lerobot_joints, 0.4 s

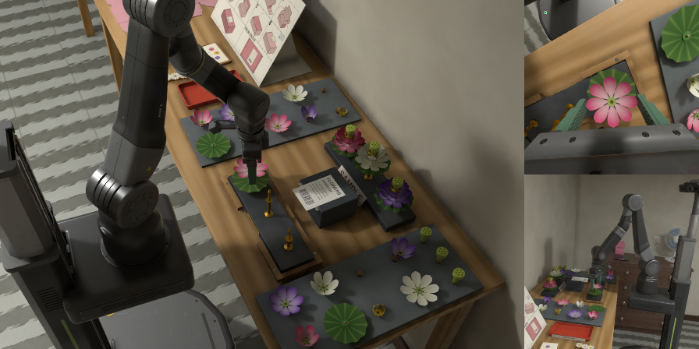R joints -28 30 114 0 35 43, 391 105 897, 0 0 -100, 26 97 0, 84. Torso joints 466. Base. Camera 65 -868 2060, 23 61 -76, 94 -34 0
{"j1.pos": -28.2, "j2.pos": 30.1, "j3.pos": 114.4, "j4.pos": 0.3, "j5.pos": 35.5, "j6.pos": 43.0, "grip.pos": 77, "t1.pos": 465.7, "forward.pos": 0.0, "left.pos": 0.0, "turn_left.pos": 0.0}

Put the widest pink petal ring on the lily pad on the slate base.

{"j1.pos": -28.3, "j2.pos": 33.7, "j3.pos": 115.1, "j4.pos": 0.3, "j5.pos": 31.1, "j6.pos": 43.0, "grip.pos": 76, "t1.pos": 465.7, "forward.pos": 0.1, "left.pos": 0.2, "turn_left.pos": 0.0}
